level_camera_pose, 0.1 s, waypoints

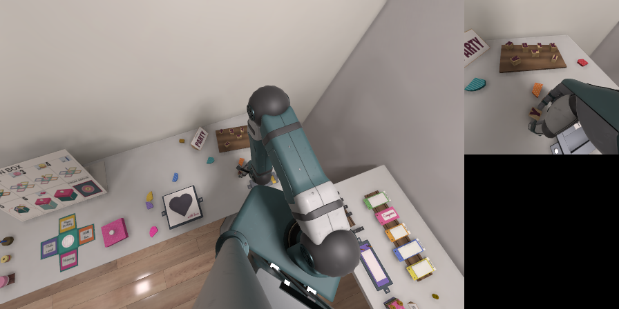R 52 931 261, -50 86 -14, 41 37 83, 17, tips 15 24 125, 16 70 125, 6 43 74. Base. Head 31 69. Camera 984, 0 93 36, 100 0 0
R513733315450586486541537583017t500500500i500500500m500500500 B500500500 E500500

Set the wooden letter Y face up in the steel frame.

R513734316446584494541532585016 B501500500 E499499
